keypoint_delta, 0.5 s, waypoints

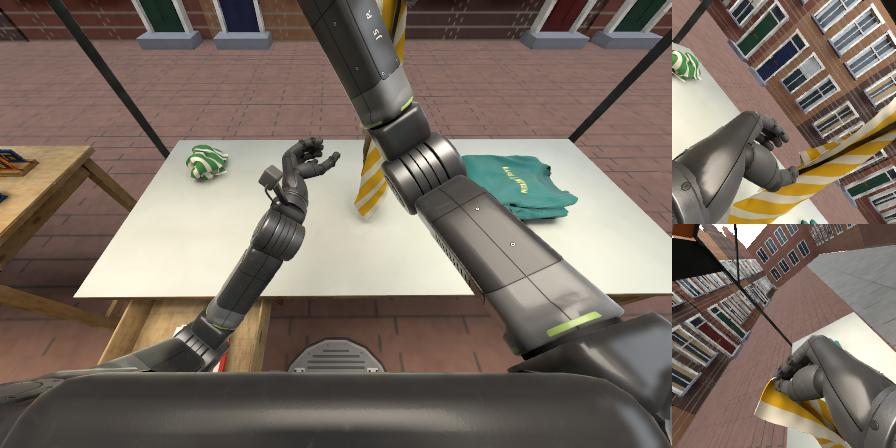R 110 37 519, 24 26 94, 97 0 -25, 0, tips 12 37 125, 21 49 125, 4 51 128, -13 46 121, -28 49 109. L -21 301 412, 75 -1 67, 67 0 -75, 40, tips 15 -20 124, 21 -74 125, 4 -75 125, -13 -75 122, -27 -77 109. Base. Head 0 54. Camera 1446, 0 81 58, 100 0 0

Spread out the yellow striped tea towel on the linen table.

R514490505501519493501519493t505520494i499490496m501491496r500500500l500500500 L503506509510490482510490494t500500500i500500500m500500500l500500500 B500500500 E499500
